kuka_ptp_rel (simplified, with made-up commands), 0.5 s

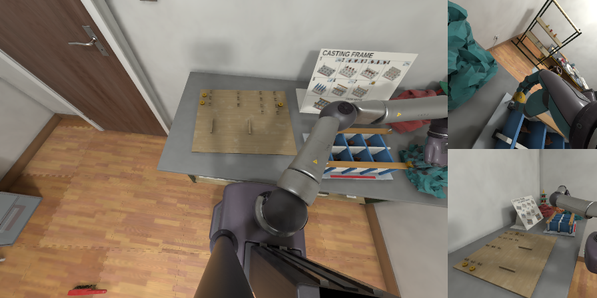R joints 28 80 -92 52 46 94 84, 316 -545 117, 0 -1 -100, -98 -21 0, 21, tips 16 27 124, 24 63 126, 7 65 126, -10 43 56, -22 41 51. Torso joints 607. Base. Camera 4 159 672, 44 7 -90, 14 -99 0

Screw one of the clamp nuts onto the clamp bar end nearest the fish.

PTP_REL {A1 -13.95, A2 -11.26, A3 8.29, A4 31.45, A5 7.44, A6 -44.04, A7 -61.87}
GRIP(35.2)
SET_thumb({thumb_x -1.3, thumb_y -6.5, thumb_z 0.2})
SET_index({index_x -0.5, index_y 8.3, index_z -0.2})
SET_middle({middle_x -0.1, middle_y 6.4, middle_z -0.1})
SET_ring({ring_x 0.2, ring_y -2.3, ring_z 8.0})
SET_little({little_x 0.2, little_y -1.1, little_z 5.7})
